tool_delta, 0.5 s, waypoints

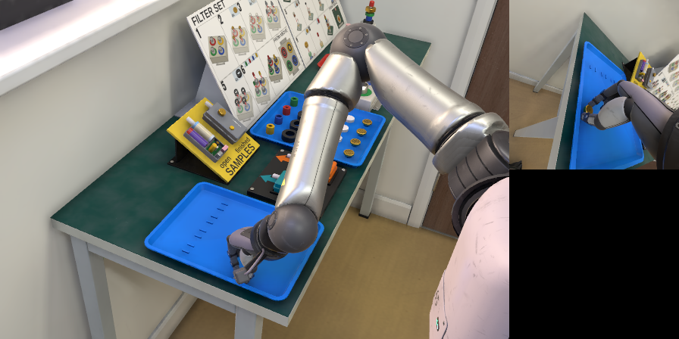R 16 680 612, 0 100 0, -57 0 82, 6, tips 13 27 104, 13 53 106, 6 37 57, -8 34 51. Base. Camera 697, 3 60 80, 100 -6 0

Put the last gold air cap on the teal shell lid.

R449534453499499486494t501507498i501493498m500500500r500501499 B500500500
